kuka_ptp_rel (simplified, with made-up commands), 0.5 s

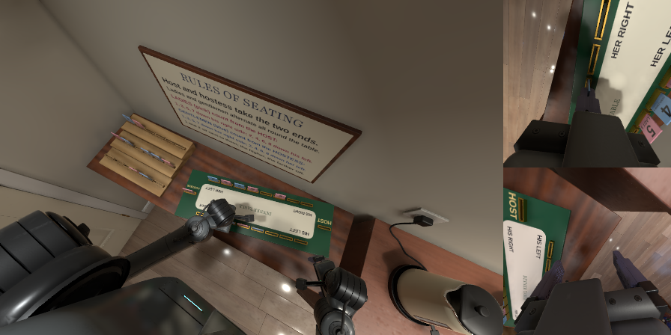R joints -28 13 -17 132 16 -102 49, 252 -204 935, 0 0 -100, -69 -73 0, 94. L joints -28 13 -24 121 9 -90 127, 233 159 862, 0 0 -100, 95 32 0, 2. Torso joints 564. Base. Camera 207 31 1672, 31 20 -93, 55 -84 0

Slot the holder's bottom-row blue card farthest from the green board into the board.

L: PTP_REL {A1 0.14, A2 0.50, A3 -0.45, A4 -0.06, A5 0.07, A6 0.31, A7 0.46}
L: GRIP(20.0)
